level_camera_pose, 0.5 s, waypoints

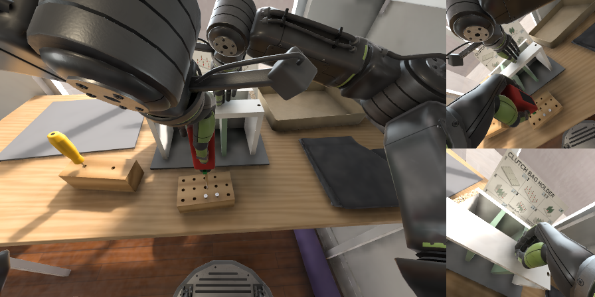R -12 251 414, -1 100 1, -7 -1 100, 0, tips 16 43 122, 21 55 123, 4 56 123, -13 62 121, -28 64 109. L -33 221 211, 0 100 0, -3 0 -100, 36, tips 15 -21 124, 21 -72 126, 4 -72 125, -13 -68 122, -27 -68 109. Base. Head 0 47. Camera 453, 0 73 68, 100 0 0
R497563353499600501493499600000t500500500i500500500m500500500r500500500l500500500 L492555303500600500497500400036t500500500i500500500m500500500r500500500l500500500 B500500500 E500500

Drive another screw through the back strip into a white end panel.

R497565353501600500492500600011t499492502i500505502m500504502r500501500l500501500 L493555303500600500497500400021t501467489i499521494m500509497r500505498 B500499500 E499500
